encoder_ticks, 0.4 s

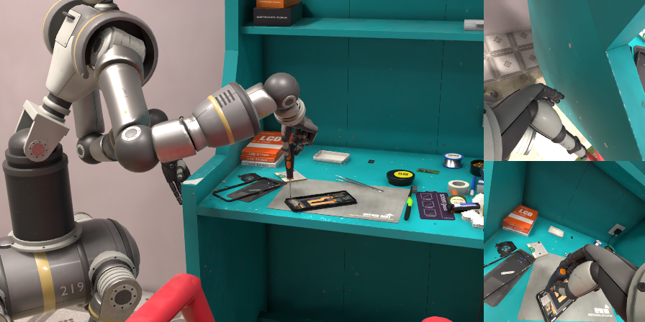R joints 4 61 51 104 98 -83 -24, 516 -482 878, -8 22 -97, 92 39 2, 14, tips 13 25 104, 21 53 106, 6 50 105, -9 37 47, -18 35 43. L joints 33 -1 -69 120 0 -85 133, 356 -233 727, -15 -90 -41, -48 -30 83, 81, tips 13 10 103, 18 -89 104, 3 -89 105, -11 -90 102, -24 -88 86. Torso joints 113. Camera -230 -1834 1407, 39 86 -34, 90 -43 -3
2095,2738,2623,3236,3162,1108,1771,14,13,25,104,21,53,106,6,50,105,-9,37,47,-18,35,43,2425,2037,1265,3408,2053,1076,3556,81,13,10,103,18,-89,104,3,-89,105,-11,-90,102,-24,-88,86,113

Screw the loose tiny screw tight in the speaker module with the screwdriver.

2181,2884,2440,3075,3349,999,1407,0,15,36,102,18,42,102,6,50,105,-9,37,46,-18,35,43,2425,2037,1266,3408,2054,1077,3555,81,13,10,103,18,-89,104,3,-89,105,-11,-90,102,-24,-88,86,113
